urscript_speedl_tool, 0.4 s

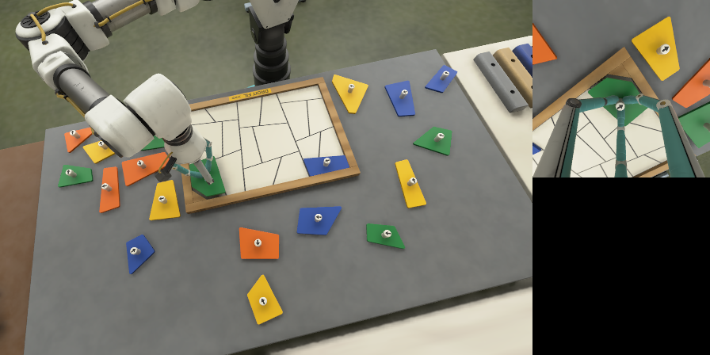R -184 657 282, 1 100 0, -60 0 80, 10, tips 0 -12 199, 8 5 199, -11 6 199. Base. Camera 700, -3 92 38, 100 4 0

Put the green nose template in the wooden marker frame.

speedl(in_tool([0.001, -0.002, 0.023, 0.00, 0.00, 0.00]), a=5)
rq_move(255)
set_thumb([0.000, 0.000, 0.000])
set_index([0.000, 0.000, 0.000])
set_middle([0.000, 0.000, 0.000])
set_base([0.000, 0.000, 0.000])
